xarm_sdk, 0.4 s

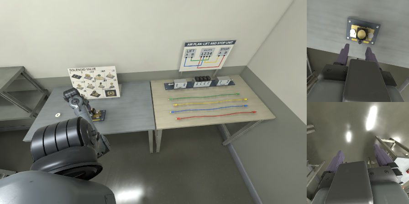R 330 -457 262, 0 0 -100, 0 -100 0, 94. L -74 739 171, -5 20 -98, 94 -31 -11, 52. Base. Head 66 52. Camera 191 69 898, 25 57 -79, 91 -41 0
right.set_servo_cartesian([329.9, -457.4, 262.4, 179.9, 0.0, 0.0])
right.set_gripper_position(850)
left.set_servo_cartesian([-74.1, 738.8, 171.1, -173.7, -9.8, 70.6])
left.set_gripper_position(469)
base.move(0.0, 0.0, 0.0)
head.move(66.0, 51.7)

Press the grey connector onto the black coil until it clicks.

right.set_servo_cartesian([329.8, -456.8, 262.1, 180.0, 0.0, 0.0])
left.set_servo_cartesian([-75.4, 738.0, 182.1, -173.0, -10.8, 70.5])
left.set_gripper_position(635)
